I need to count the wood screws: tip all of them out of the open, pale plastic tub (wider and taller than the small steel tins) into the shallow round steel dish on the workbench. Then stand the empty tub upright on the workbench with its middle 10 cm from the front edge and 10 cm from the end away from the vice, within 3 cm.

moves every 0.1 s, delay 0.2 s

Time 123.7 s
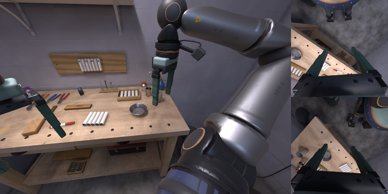C534 R515552324500600501437501422080e582512311 L441555279499600500437500422080e413506214

hold
R499500501
R496499503500502502500
R490498506499504505500e498506509
R483496510498506509500e497511516
R476494515497510512500e495515520
R471492519496514515500e494519523
R468491524493517518500e494524525
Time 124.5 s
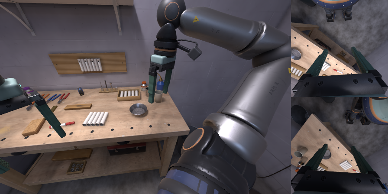C534 R511551327493600500434495425080e581514315 L441555279499600500437500422080e413506214

R467490529489520520500e494530526
R469489535485524522500e494537526
R473489542482529523500e495542523
R480492551477533524500e496547520
R489497558473535523500e497549515
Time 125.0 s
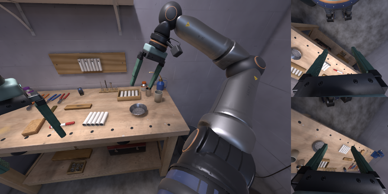C534 R494545341458591492420460455080e578528328 L441555279499600500437500422080e413506214

R501505565470537522500
R514515571467539521500e503554501
R526525571465539519500e503552496
R540537570464539518500e506549490
R549546565465538517500e507546485
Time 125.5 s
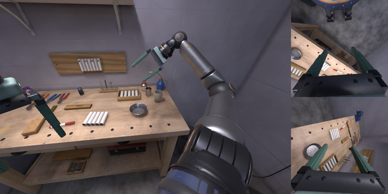C534 R491545374419559495444426537080e577555335 L441554279499600500437500422080e413506214

R557554555467536514500e508540481
R561557544469534512500e508535479
R560556532473530511500e509528479
R556551522477526509500
R548543514481521507500
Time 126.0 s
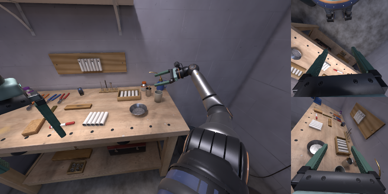C534 R518571407411537525512465593080e581579326 L441555279499600500437500422080e413506214

R537533508486516505500
R524522504492510503500
R511511501496505501500
R503502500
hold
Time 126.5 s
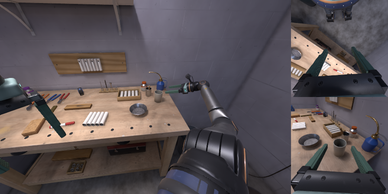C534 R541593414418537544547499588080e584587318 L441554279499600500437500422080e413506214

hold
hold
hold
R492511504
R485523508
R479530511
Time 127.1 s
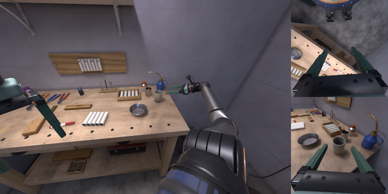C534 R541594415419538545548500588080e584588317 L441554279499600500437500422080e413506214

R476530512
R475526512
R475522513
R477517512
R480513510500500500500
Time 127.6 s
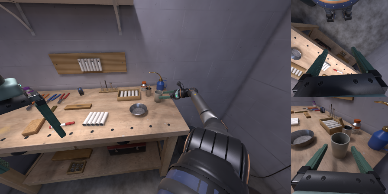C534 R529609421419537545549500587080e578591321 L441554279499600500437500422080e413506214

R485510507
R488507506
R491505505
R494503503
R497501502
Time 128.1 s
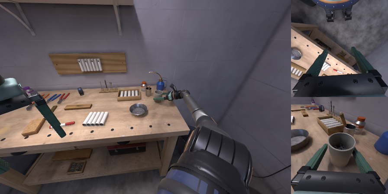C534 R521614426419537545549500587080e571592326 L441554279499600500437500422080e413506214

hold
R500500500
R500500500500499500496
hold
R500499500500500500500
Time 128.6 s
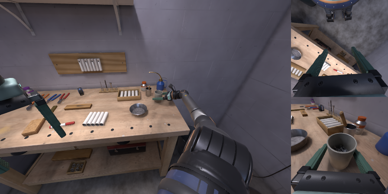C534 R520615427419538545549500587080e569592327 L441554279499600500437500422080e413506214

R500500499500500500496
hold
R500500500500500500496
hold
R500500500500500500496
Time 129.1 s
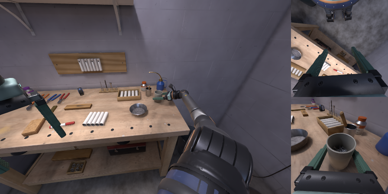C534 R520615427419537545548500588069e569592327 L441555279499600500437500422080e413506214

hold
hold
R500499500
R500494500
R500487500
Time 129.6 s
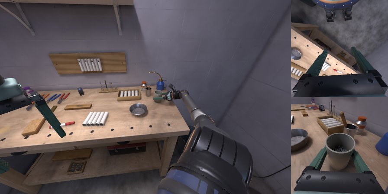C534 R520615427419537545548500588068e569592328 L441555279499600500437500422080e413506214

R500478501
R500474500
R500476500
R500481500
R500489500
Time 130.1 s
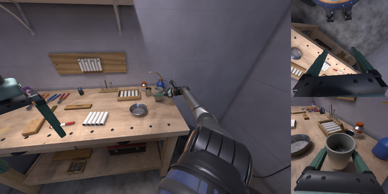C534 R520606426419538545548500588068e571589328 L441554279499600500437500422080e413506214

hold
hold
R494497492496503503500
R486494484491505505500
R480491476488506507500
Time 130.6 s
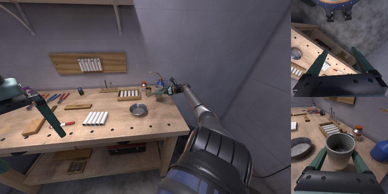C534 R519602426419537545549501587068e573587328 L441555279499600500437500422080e413506214

R475489472486506508500e511508484
R471490468484506509500
R467489466484507510500
R465492463483507510500
R464494463482506510500
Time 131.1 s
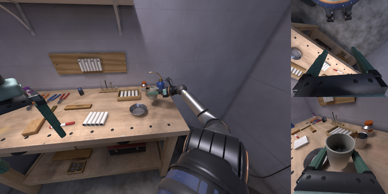C534 R505599411419538544556530577068e579591319 L441555279499600500437500422080e413506214

R463499463481506510500
R463503464481507511500
R463506464480507511500
R465506467480507511500
R468503471479507511500
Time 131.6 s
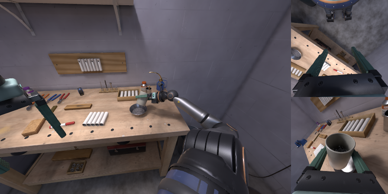C534 R485599391418537543556563554068e584591314 L441555279499600500437500422080e413506214

R473501475479507511500
R477501480479507511500
R481502486480507511500
R487502493481506510500
R492503497483506510500e491512497
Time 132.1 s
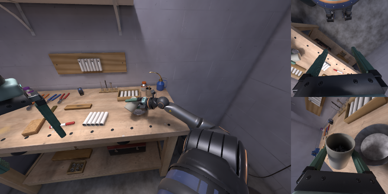C534 R470601378416537540546587517068e579596314 L441555279499600500437500422080e413506214

R496503500485506509500e493510496
R499502502487505509500e494509495
R500501504488504508500
R501501505489504507500
R501500504490504507500
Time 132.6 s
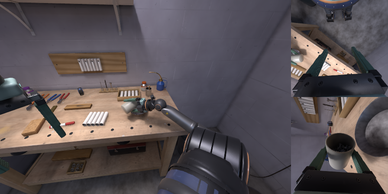C534 R467602377414533538530594486068e574603312 L441554279499600500437500422080e413506214

R501501504490504507500
R502501504490504507500
R502500504490504507500
R502500504490504506500
R502500504490503506500
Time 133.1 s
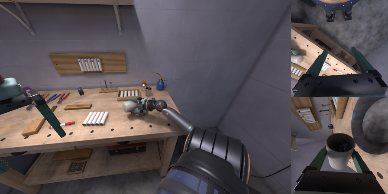C534 R467603380413529539516593466068e571607310 L441554279499600500437500422080e413506214

R502501504490503507500
R502500504491504507500
R502500504490504507500
R502500504490503506500
R503500505490503506500
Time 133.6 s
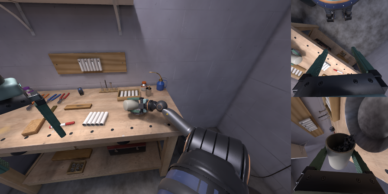C534 R468603382412526539502586449068e569610308 L441554279499600500437500422080e413506214

R503499505490503506500
R503499504490503506500
R502499504490503506500
R502499504490502505500
R502499503491502504500
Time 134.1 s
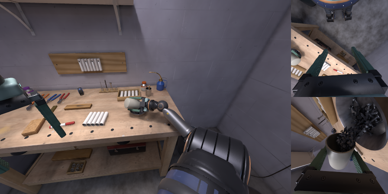C534 R470603385411523540489573433068e567612307 L441554279499600500437500422080e413506214

R502499503492502503500
R502500503494502503500
R501500502497501502500
hold
R500500499500500500506
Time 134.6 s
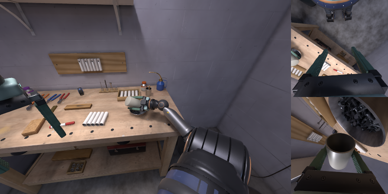C534 R471603386411522540482562424067e565612307 L441554279499600500437500422080e413506214

R500501499
hold
hold
R500500500
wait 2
R499496498506498497500
R497493495512497494500
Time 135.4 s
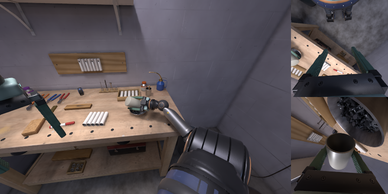C534 R471603386411522540482562424067e565612307 L441554279499600500437500422080e413506214

R496491493516495491500
R495489492519494489500e510489508
R497488491522493487500
R500489489523492487500
R506490489522491486500
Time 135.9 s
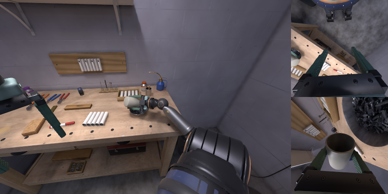C534 R469599384411525539495579439067e568609309 L441554279499600500437500422080e413506214

R514491489522491485500
R523493489523490485500
R530495490523490486500
R535497492522490487500
R540500493523489487500
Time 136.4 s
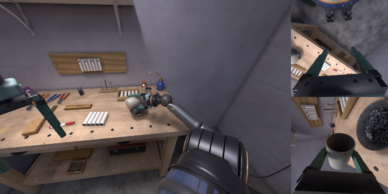C534 R475594377413532536527594480067e578601310 L441555279499600500437500422080e413506214

R544501494524488487500
R546500495524488488500
R547501497523488489500
R547503498524488490500
R546506498524488491500
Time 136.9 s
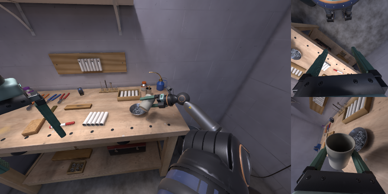C534 R497594373413537533547584529067e587600298 L441555279500600500437500422080e413506214

R544510499524488491500
R540513499524488490500
R535516500525488490500
R530518500525488491500
R525518499525489491500
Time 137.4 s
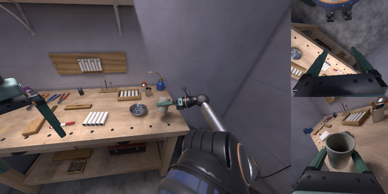C534 R521597373413537531547552571067e587603288 L441555279499600500437500422080e413506214

R518518499525489490500
R511518499523489491500
R504518500514493494500
R501518500505498498500
R500515500
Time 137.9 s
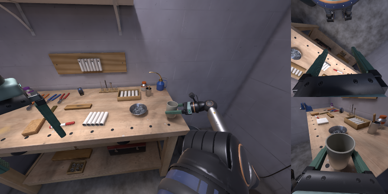C534 R533607372412537530534505594067e585606285 L441555279499600500437500422080e413506214

R500512500
R500508500500500499500
R500506500
hold
R500501500
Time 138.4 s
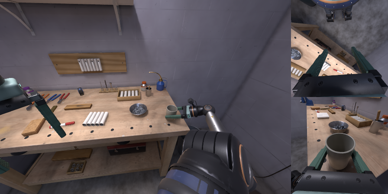C534 R533614373412538530532500595067e583608283 L441555279499600500437500422080e413506214

hold
hold
R500501500
R500501500500500500513
R500501500
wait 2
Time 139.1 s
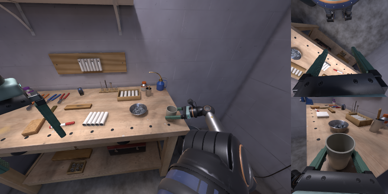C534 R533616373412538530532500595067e583609283 L441555279499600500437500422080e413506214

R501499499
R507492497
R513485496
R517477495
R519470494
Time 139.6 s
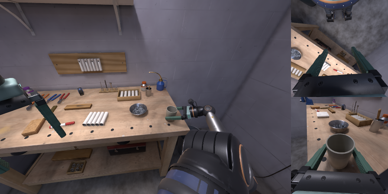C534 R534614372412538530533500595080e583608283 L441555279499600500437500422080e413506214

R519464494e509490503
R518460494e509489505
R516461495e511487505
R513464496
R510470496
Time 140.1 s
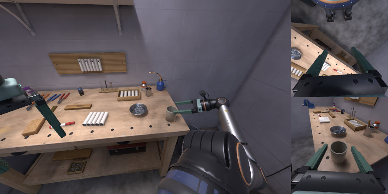C534 R544597369413538530533500595080e589602284 L441555279499600500437500422080e413506214

R508476497
R504487499
R501496500
hold
R500500500
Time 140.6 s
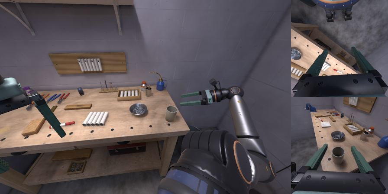C534 R550583367413538530532500595080e593596287 L441554279499600500437500422080e413506214

hold
hold
hold
hold
hold
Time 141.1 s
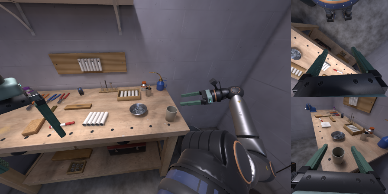C534 R550583367412538530532500595080e593596287 L441554279499600500437500422080e413506214

hold
hold
hold
hold
hold
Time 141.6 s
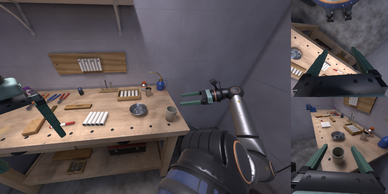C534 R550583367412538530532500595080e593596287 L441554279499600500437500422080e413506214

done
